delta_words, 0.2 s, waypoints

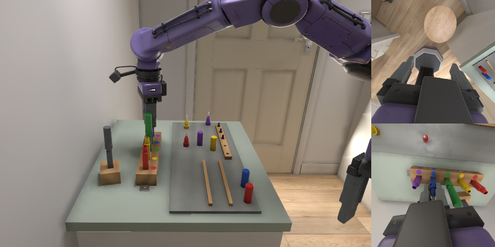R -93 319 740, 0 100 0, 30 0 -95, 17. L 257 256 259, 0 100 0, -58 0 82, 94. Camera 421, 1 40 92, 100 -3 0

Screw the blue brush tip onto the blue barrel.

R left 1 tipaway 0 open 8 L right 0
